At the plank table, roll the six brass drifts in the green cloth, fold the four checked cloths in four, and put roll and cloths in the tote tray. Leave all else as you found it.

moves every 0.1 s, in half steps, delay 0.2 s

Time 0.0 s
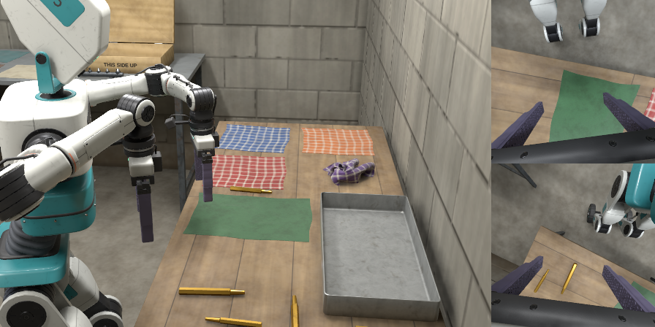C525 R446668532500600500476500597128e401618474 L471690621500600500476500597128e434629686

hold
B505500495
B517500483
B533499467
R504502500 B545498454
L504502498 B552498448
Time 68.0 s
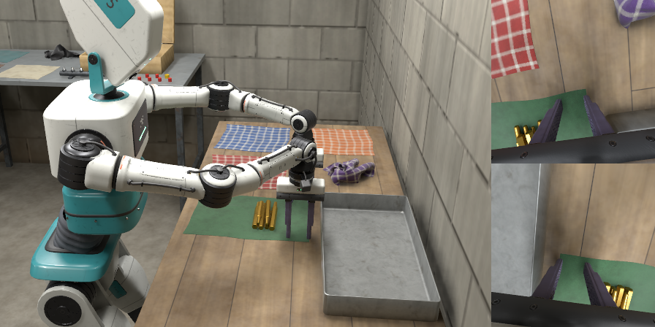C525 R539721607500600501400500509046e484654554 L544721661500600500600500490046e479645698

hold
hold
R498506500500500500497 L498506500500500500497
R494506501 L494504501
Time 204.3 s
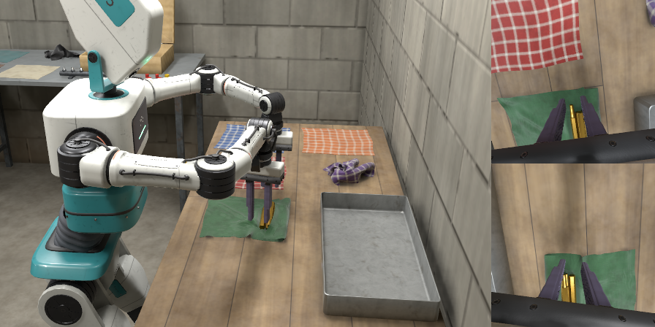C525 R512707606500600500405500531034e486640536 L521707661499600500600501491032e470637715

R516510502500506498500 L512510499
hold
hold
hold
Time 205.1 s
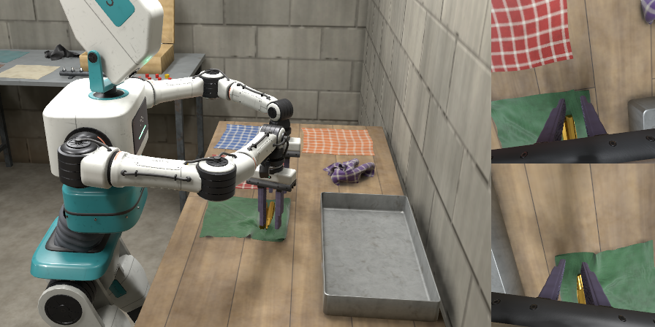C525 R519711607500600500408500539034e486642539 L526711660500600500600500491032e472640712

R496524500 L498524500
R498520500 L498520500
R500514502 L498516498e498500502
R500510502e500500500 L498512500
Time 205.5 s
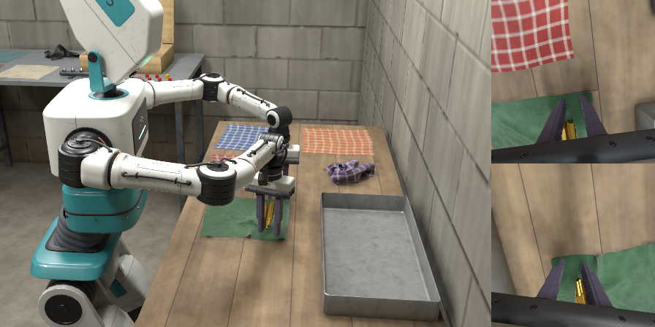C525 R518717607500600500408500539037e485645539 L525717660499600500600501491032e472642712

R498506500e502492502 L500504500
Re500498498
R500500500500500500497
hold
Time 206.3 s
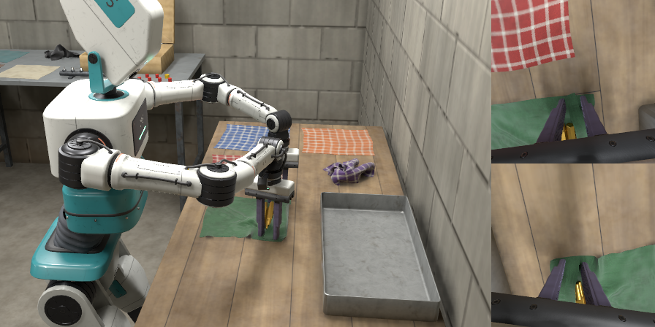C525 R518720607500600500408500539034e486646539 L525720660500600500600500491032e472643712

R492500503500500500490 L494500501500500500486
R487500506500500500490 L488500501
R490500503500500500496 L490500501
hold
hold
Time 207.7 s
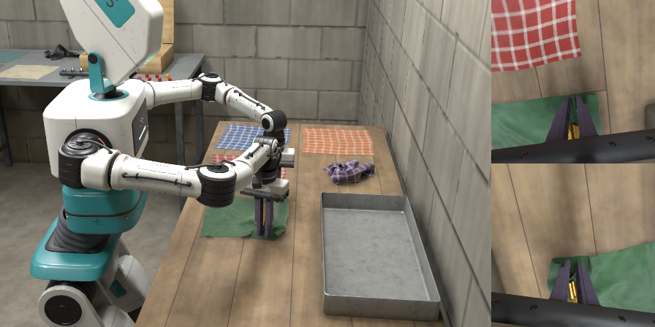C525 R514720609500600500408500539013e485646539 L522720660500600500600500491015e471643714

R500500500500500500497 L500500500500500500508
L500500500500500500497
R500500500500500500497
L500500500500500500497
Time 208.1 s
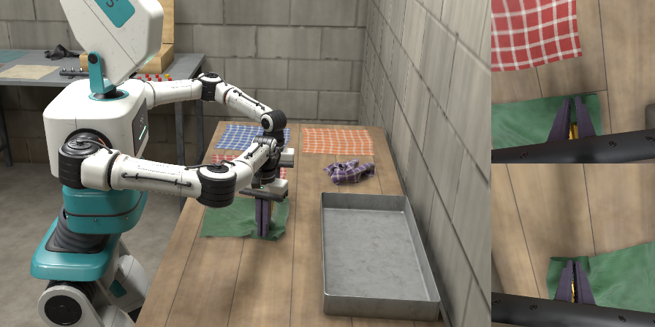C525 R514720609500600500408500539005e485646539 L522720660500600500600500491012e470643714

hold
L500500500500500500497
L500500500500500500497
R500500500500500500508
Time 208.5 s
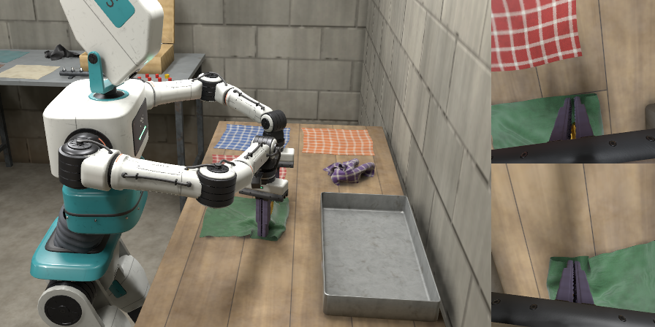C525 R514720609500600500408500539002e485646539 L522720660500600500600500491008e470643714

hold
L500500500500500500497
L500500500500500500497
hold
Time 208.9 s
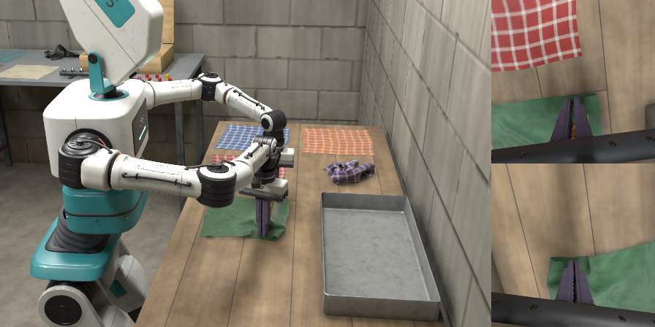C525 R514720609500600500408500539002e485646539 L522720660500600500600500491006e470643714

hold
hold
hold
hold
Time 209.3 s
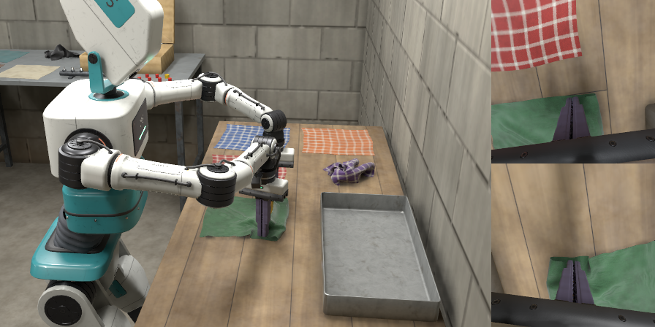C525 R514720609500600500408500539003e485646539 L522720660500600500600500491001e470643714

hold
R500500500500500500504 L500500500500500500497
hold
hold
L500498500500500500504
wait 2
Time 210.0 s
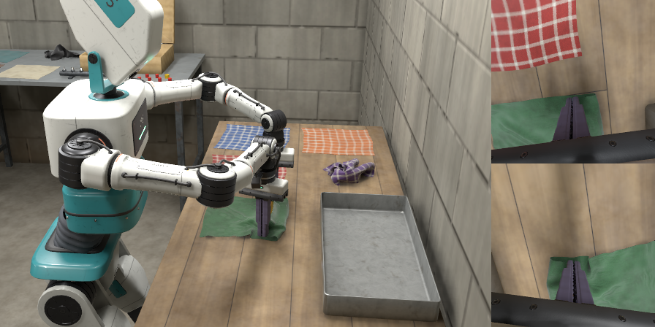C525 R514720609500600500408500539002e485646539 L522720660500600500600500490001e470643714

hold
R502494500500496496500 L500496500500500496500
R502490500499492490500 L500490498499500490500
R502488500499492488500 L502488498499500488500
R502488500497492488500 L502488500499500488500
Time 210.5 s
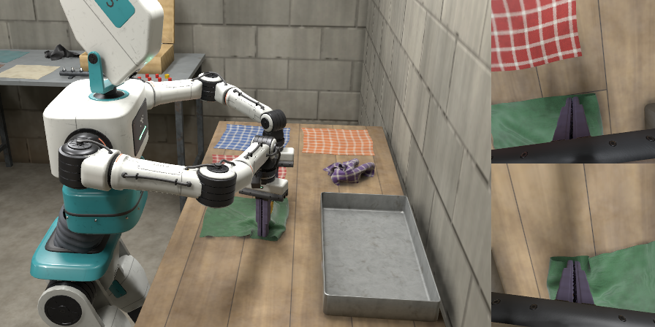C525 R514719609501600500408501538002e485646539 L522719660501600500600499490002e470642715

R502488500497490490500 L502488500499500488500
R500488502499490490500 L502488500499500488500
R502488500499490488500 L502490500501500490500
R502488500499492490500 L502490498499500490500
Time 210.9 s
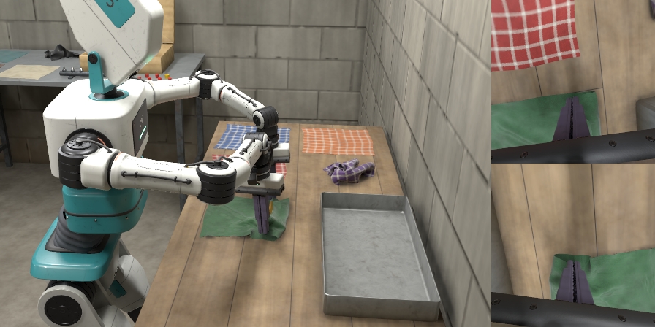C525 R514717609510599499406510532002e486644538 L522717660510599499599490491002e467641718

R502492500499496494500 L500494500
R500498500
L500500500
hold
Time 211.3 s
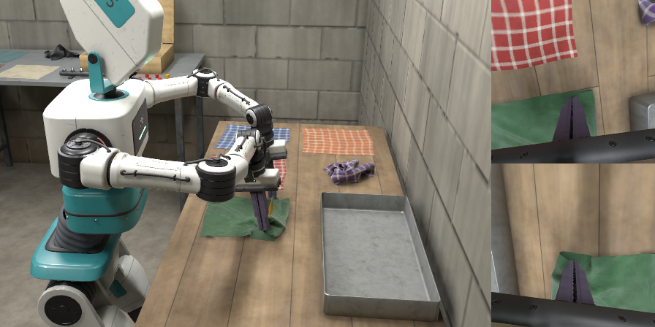C525 R515714609517598499405517527002e486642537 L522715660517598498598483491002e465641721

R500500500500498500500 L500500500500500498500
R502496498497496494500 L500496502501498492500
R504494496496492486500 L498490504501498488500
R504492496496490484500e501480494 L498486504498500484500
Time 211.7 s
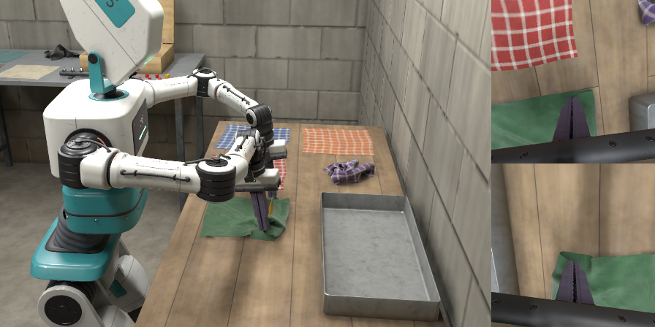C525 R515715609517598499405517526002e486642537 L522715660518598498598482491002e465641721

R504490496496492484500e500484498 L500486504498500484500e480490520
R504490496496492484500e500490496 L500486504498500484500e482488516
R505490495496492484500 L500486502498500484500
R503492494496492484500 L496490504498500486500
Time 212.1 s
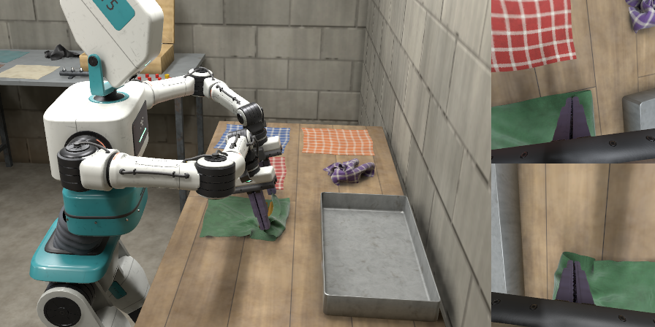C525 R515713608528596497406528520002e486639536 L522712661528596498596472492002e462640725

R504492496496492486500 L498488502498502486500
R502494498497494492500 L500492500499500490500
L500498500
hold
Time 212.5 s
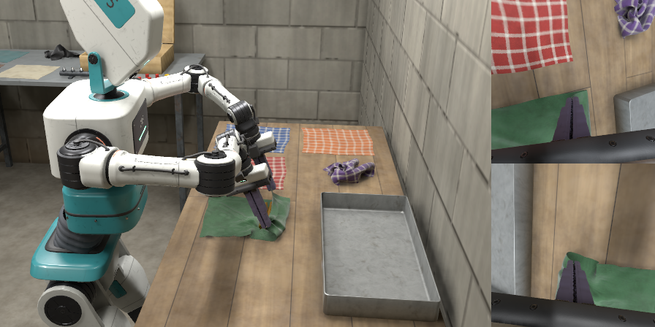C525 R516711607538592497409538514002e485637535 L522710661538593496592462492002e457640728

hold
R500496498500498496500 L500494502500500498500
R499492494499498494500 L498488502499500494500
R497488492497498494500 L498486502499500494500
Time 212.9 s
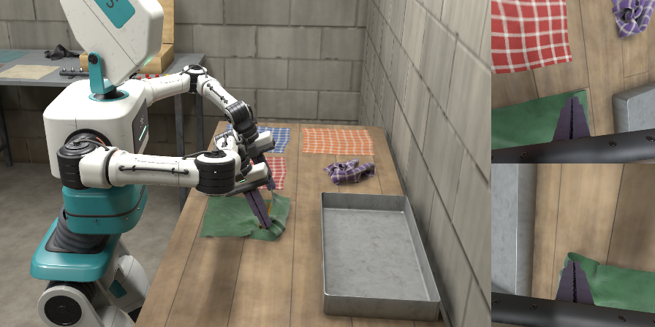C525 R517711606540592496409540512002e485637535 L522709661540591496591459492002e457640729

R497488494497498494500 L498486502501500494500
R497490494497498494500 L498486502501500494500
R497490494499498494500 L498486502499500494500
R500492496500498496500 L498492502
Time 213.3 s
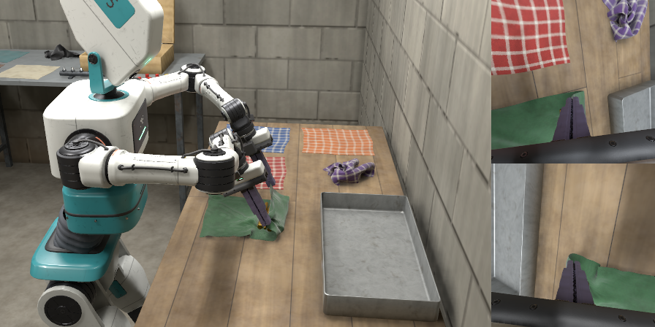C525 R516708605545589496411545509002e485636534 L521706662545589496589455492002e455639730

hold
hold
hold
R498500500
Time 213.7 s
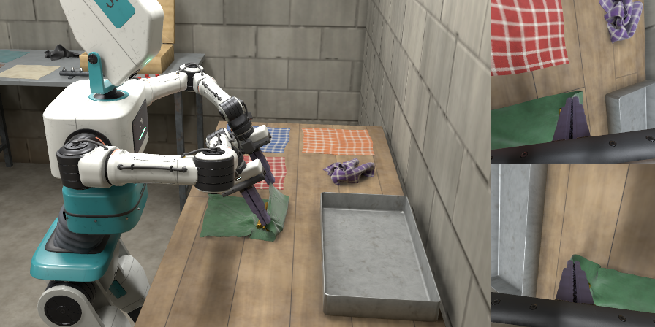C525 R516707604547588496412547508002e485635533 L521704662547588496588453492002e454639731

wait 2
R504498500 L504498500
R508496499500500502500 L508494499
R510494499 L512492499
R512494499 L512494499500500502500
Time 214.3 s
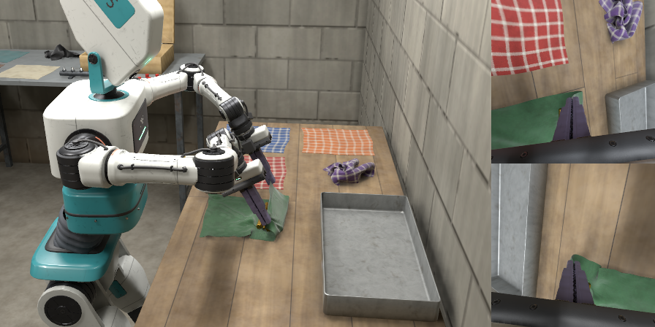C525 R517707604547588496412547508002e485635533 L522704662546589496588453492002e454639731

R512496501500500502500 L512494501
R512496501 L514492498
R514494500 L516492498500500500500
R516494498500500502500 L516492498500500502500
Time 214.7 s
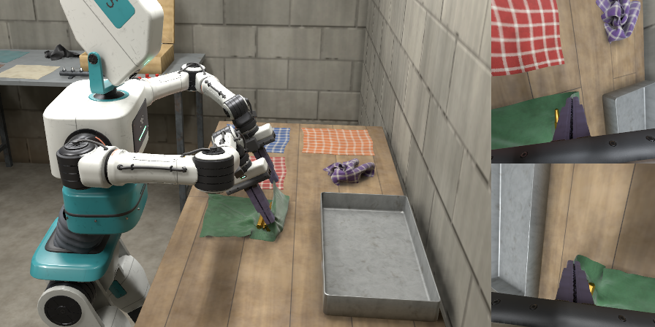C525 R519706604545589496411545508002e485634533 L524703662545589496589455492002e456638730

R518494498 L518492500
R520494498500500502500 L520492498500500502500
R518496498500500502500 L522492497500500502500
R518496498500500502500 L520494498500500502500
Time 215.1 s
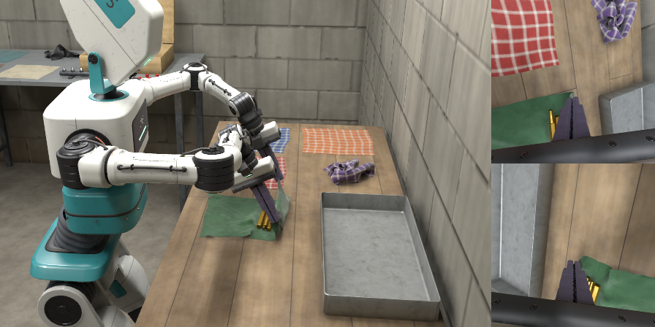C525 R523705604544590496411544508002e485634533 L528701662544590496589456492002e458638728

R518496500500500502500 L520494498500500502500
R518496500500500502500 L518494498500500502500
R516496498500500502500 L516494500500500502500
R512494499500500502500 L514492500500500502500
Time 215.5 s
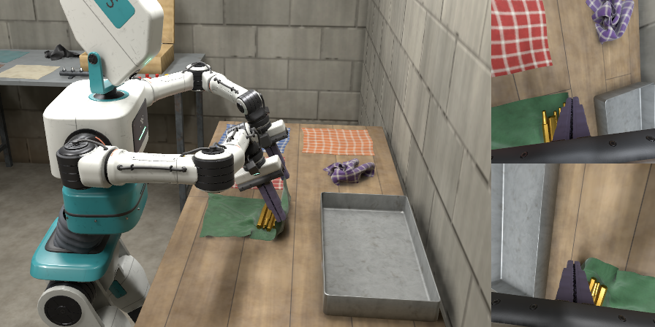C525 R526704604542590496410543508002e485634533 L532700661542590496590457492002e461637725

R510492499500500502500 L510488499500500502500
R506488499 L508484499
R504486500 L504484500
R502488500 L502484500
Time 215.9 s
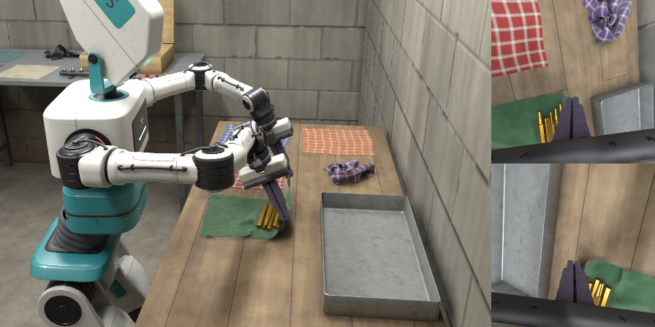C525 R530703603540591496409541509002e485634533 L535698661541591496591459492002e463636723

R500488500 L500486500e498484500
R500488500e500490502 L500488500e500486498
R500488498e500486502 L500486500
R500490500e500490500 L500488502
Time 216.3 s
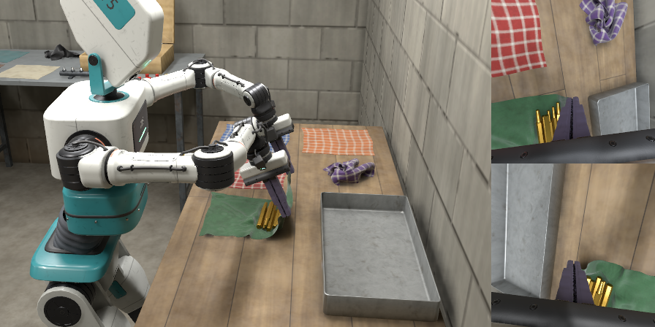C525 R530700604540591496409541508002e485633533 L536695661541591496591459492002e463634723

Re500498500 L500494502
R500498500
L500498500
hold
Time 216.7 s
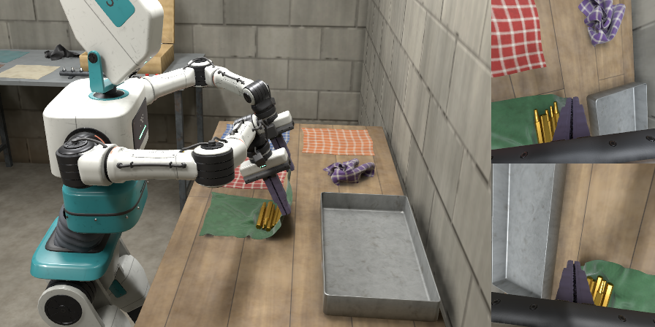C525 R530699603541591496409541509002e485631533 L536693661541591496591459492002e463633723

hold
R496500498 L494500501
R490502499500500498500 L488502499500500498500
R484502502 L482504502
R482502502500500498500 L480504502500500498500
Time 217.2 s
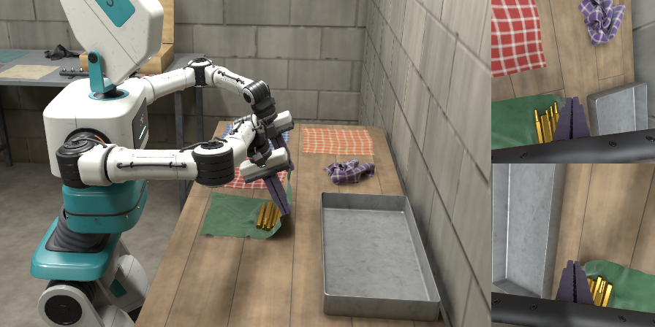C525 R530699603541591496409541509002e485631533 L535693661541591496591459492002e463633723

R480502502500500496500 L478506503500500498500
R478504503 L476506501500500496500
R476506503500500496500 L472508501500500496500
R474508503500500496500 L470512501500500496500
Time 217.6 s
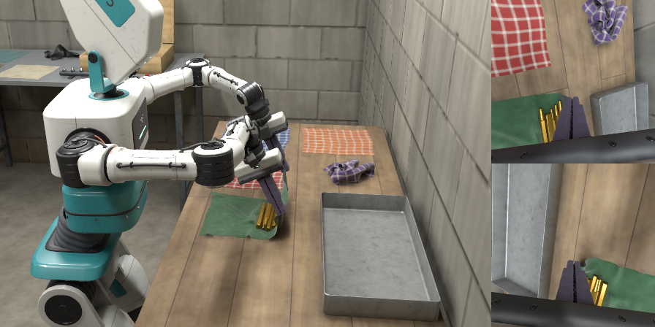C525 R526699604543590496410543509002e485631533 L531694661542591496590457492002e460633726

R474510503500500496500 L468514502500500496500
R474512503499500494500 L468514504499500494500
R476514501499500494500 L470516503499500494500
R476514501499500494500 L470520501499500494500
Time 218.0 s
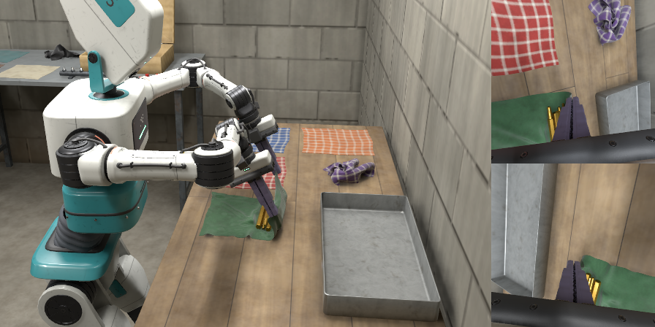C525 R521701605545589496411545508002e485632533 L526696661545589496589455492002e456635729

R478516503499500494500 L472522501499500494500
R478518503499500494500e501500510 L474524503499500494500
R480518502499500494500e501500510 L478526503499500494500
R482518502499500494500e503510506 L482526502499500494500
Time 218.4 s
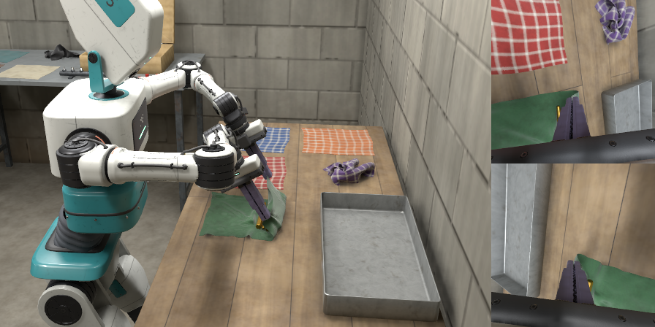C525 R515704605550587495414550508002e485633534 L518700662550587495586450492002e451638733

R484518500499500494500 L484526502499500494500
R488520499499498494500 L484526502499500494500
R490520501 L486526502
R490516501500500498500 L490522501502500496500
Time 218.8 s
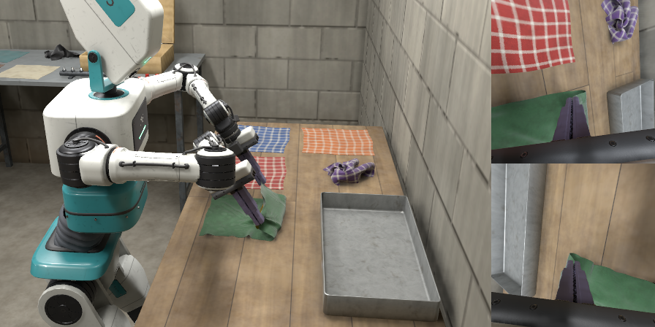C525 R511708605554584495416554508002e486635536 L514706663554584495584446493002e448640735

R492516501500500496500 L492522501
R494516501 L494520501500500496500
R496514500500500498500 L494518499
R496512498500500498500 L494518501500500498500
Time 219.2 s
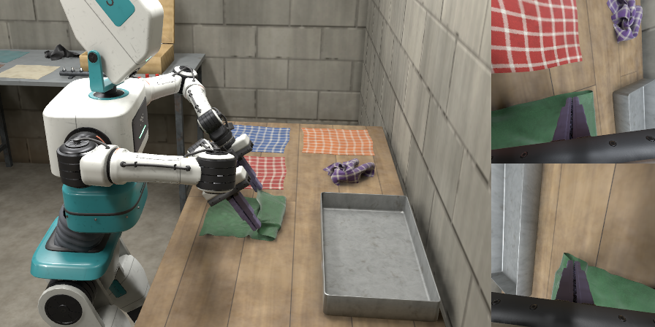C525 R510712606556583495418556507002e486638538 L512711663556583495582444492002e447643735

R496512498500500498500 L496516500500500498500
R498510500500500498500 L496514500
R498506500 L498508500
hold
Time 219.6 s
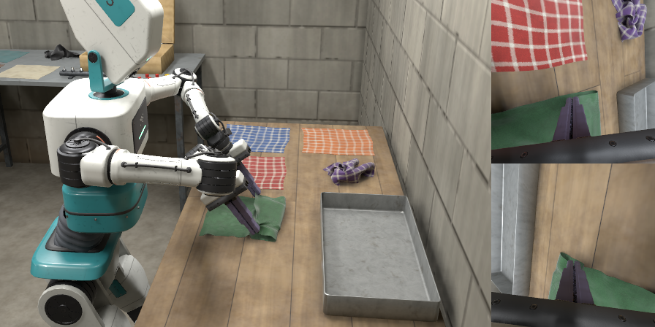C525 R509716606558581495419558507002e486640539 L510715663558581495581442493002e446645735

hold
L500500500
R500500500500500500524 L500500500500500498524
hold
hold
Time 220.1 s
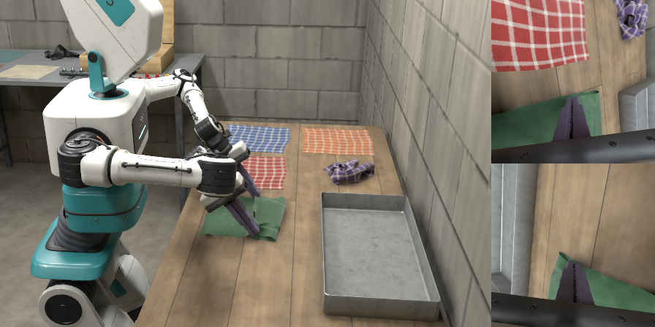C525 R508716606558581495419559507002e486640539 L510716663558581495581442493002e446646735

hold
hold
hold
hold
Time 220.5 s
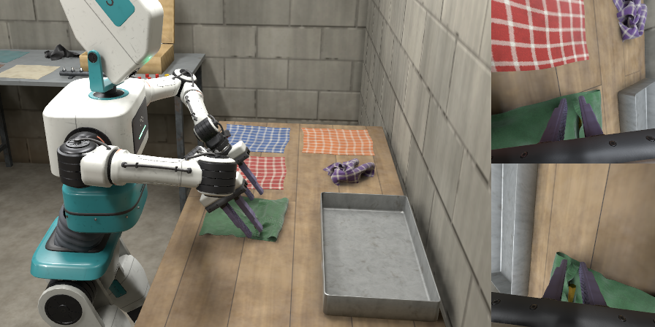C525 R508716606558581495419559507026e486640539 L510716663559581495580441493026e445646735

hold
R492488501 L492488501
R482478502 L484478502
R474472503 L474472503
R468470504500500502500 L468472504500500504500
R464476506502500514500 L466478504502500514500
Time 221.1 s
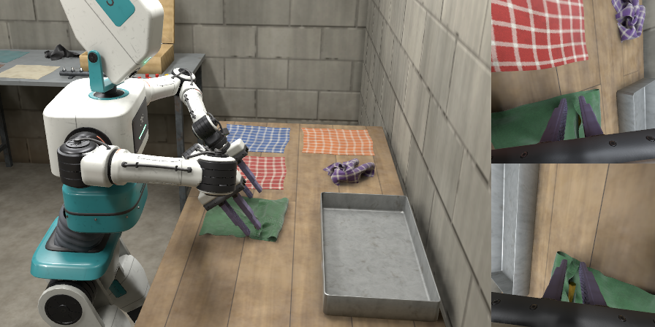C525 R507714606558581495419559507026e486639539 L508714663559581495580441493026e444645736

R462486506501500526500 L466484504503500526500
R462492506502502532500 L464490502504500534500
R459494507502502534500 L462494502502500536500
R455496507502500534500 L458498503502500534500
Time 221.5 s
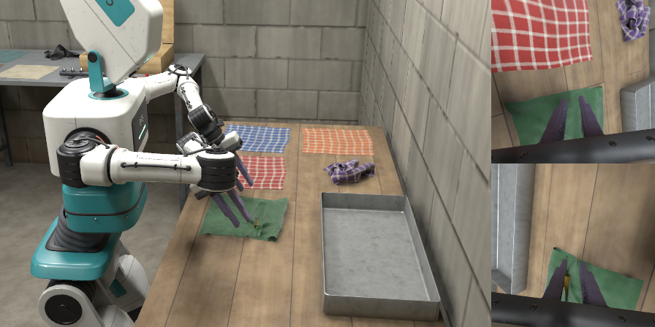C525 R499709607550587496414550508026e486637539 L501709664550586496586450492026e443642737

R453500508504500534500 L456500503504500534500
R449506510504500532500 L454504503504500532500
R447510510503500528500 L452510502501500528500
R449512510503500524500 L454512501501500524500
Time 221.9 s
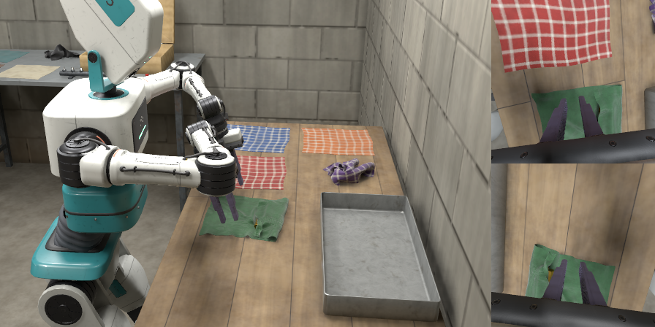C525 R489708609526597498404526509026e486639537 L492708665526597498596474491026e446639736

R457514507503500522500e500510500 L458514503503500522500e507496493
R462512506502500518500e499510506 L466512502502500518500
R470510505500500514500 L472510501502500514500
R482506504501500508500 L482506500501500510500
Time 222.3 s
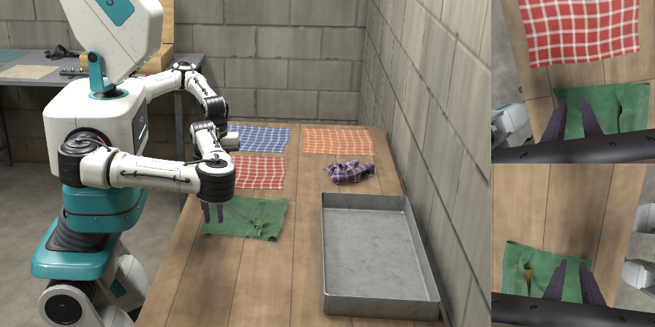C525 R479710611509600500401509509026e485642537 L483710665509600499599491491026e448638735

hold
hold
hold
R500516502500500500508 L501516506500500500509
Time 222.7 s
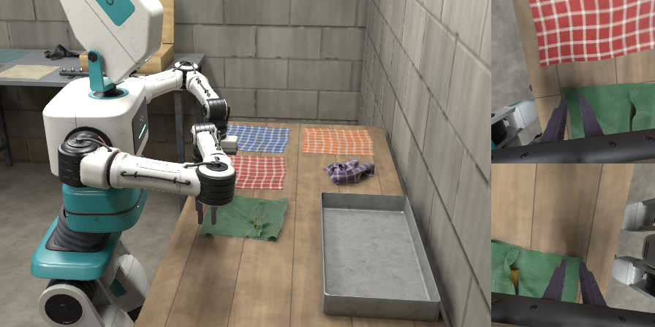C525 R474712612500600500400500509026e485644537 L478712665500600500600500491026e449638734

R498532504 L501532510
R499536506 L501536510
R498532504 L501532508
R498524504 L501524506
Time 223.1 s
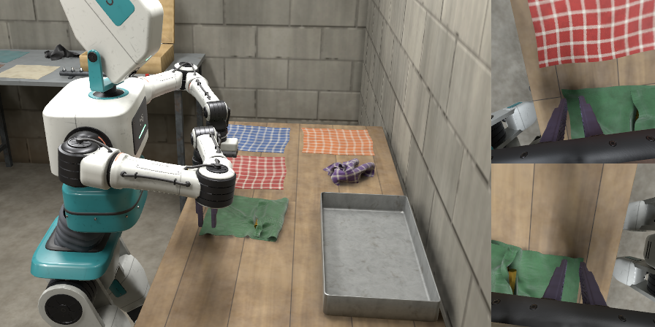C525 R474715612500600500400500510026e485646538 L478715666500600500600501491026e448639735

R500516502 L500516504
R500508500 L500508502
hold
L500504502
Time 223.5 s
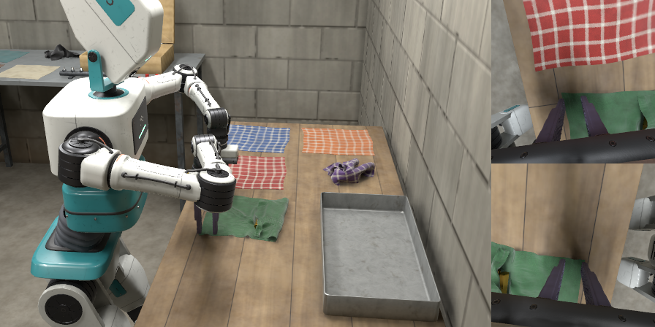C525 R474721613500600500400500509034e485649538 L478721668500600500600500491034e447641735

hold
R500504500500500500497 L500504502500500500497
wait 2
R500504500500500500496 L500504502500500500497
hold
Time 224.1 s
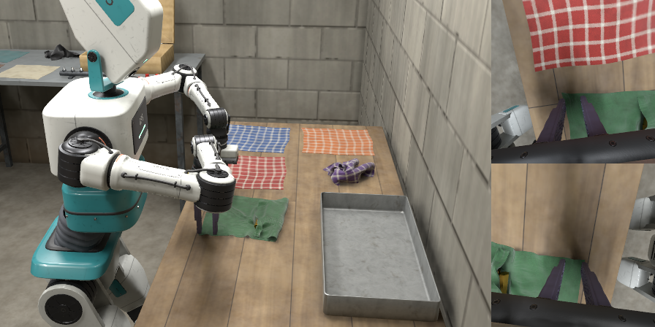C525 R474721613500600501400500509034e485649538 L478721668500600500600500491032e447641735

R500504500498500500497 L500504500500500500497
hold
R502504498500500500497 L500504500500500500497
hold
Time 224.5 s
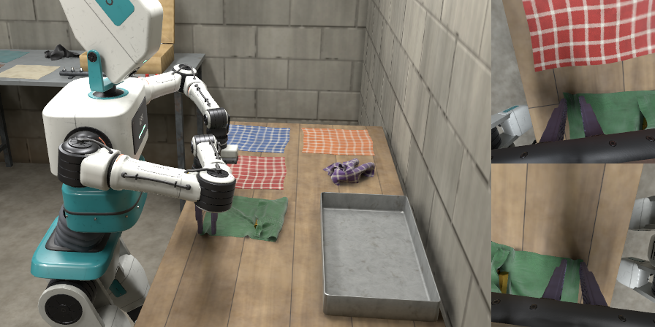C525 R473721613500600500400500509027e485649539 L478721668500600500600500491026e447641735

R502504498500500500497 L500504500500500500497
hold
R500504500500500500497 L500504500500500502497
hold
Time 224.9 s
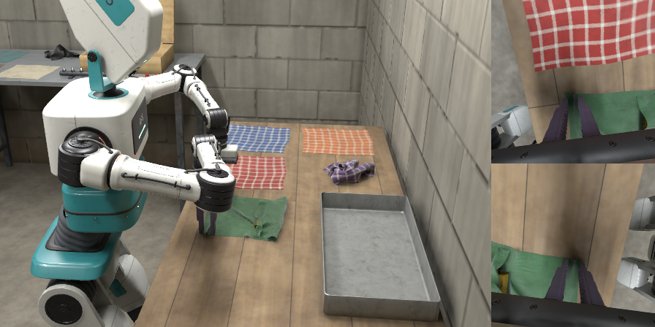C525 R474721613500600500400500509022e485649539 L478721668500600500600500491021e447641735

R500504498500500500497 L500504500500500500497
hold
R500504498500500500497 L500504502500500500497
hold
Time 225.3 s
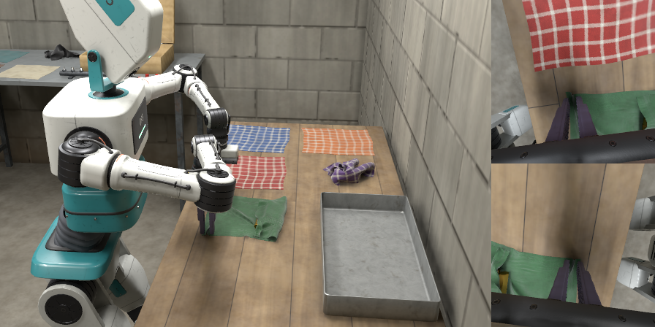C525 R474721613500600501400500509016e485649539 L479721668500600500600500491015e447642735

R500504498498500500497 L498504500500500500497
hold
R500504500500500502497 L498504500500500502497
hold
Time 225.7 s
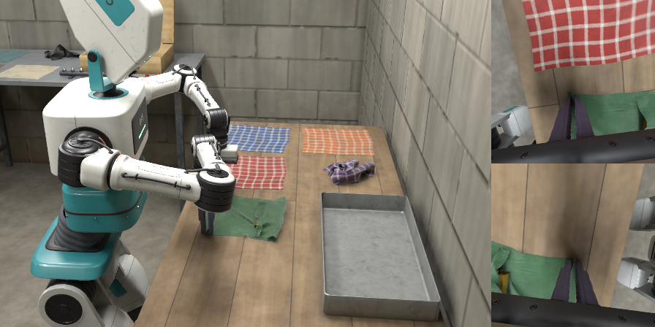C525 R474721613501600500400501509011e485649539 L479721668501600500600499491009e447642735

R500504498500502500497
hold
hold
hold
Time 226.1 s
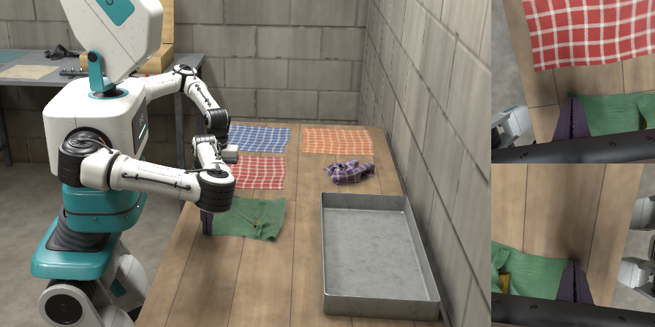C525 R474721613500600501400500509002e485649538 L479721668500600500600500491002e447642735

hold
R500504498498500500508
hold
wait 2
R500502498
